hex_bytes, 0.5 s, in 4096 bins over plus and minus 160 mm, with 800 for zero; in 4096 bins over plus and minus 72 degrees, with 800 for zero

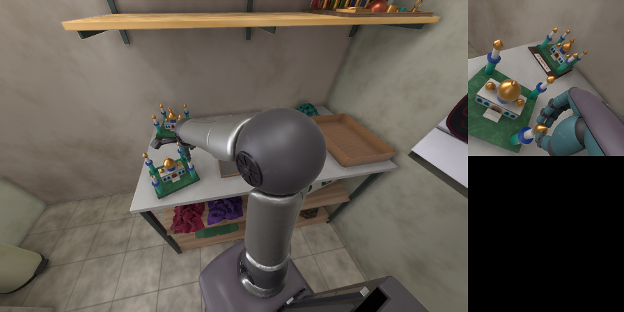R -202 484 481, 0 100 0, -44 0 90, 12, tips 15 32 124, 24 58 125, 6 60 125, -10 43 56, -22 42 51. Base. Camera 1466, 0 71 71, 100 0 0

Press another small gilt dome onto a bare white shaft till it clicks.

80580186F800800800FFA800800800800800800800800800800800800800800800800800800
